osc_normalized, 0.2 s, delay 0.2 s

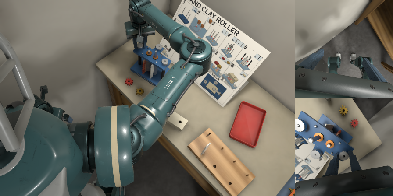R 545 -301 163, 0 0 -100, -15 99 0, 27. L 295 62 22, 17 -3 -98, -21 -98 -1, 110. Base. Camera -110 -255 981, 44 -6 -89, -8 -100 3

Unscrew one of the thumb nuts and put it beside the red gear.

[0.000, 0.000, 0.008, 0.000, 0.000, 0.000, 0.61, 0.000, 0.000, 0.000, 0.000, 0.000, 0.000, -1.00, 0.000, 0.000, 0.000]
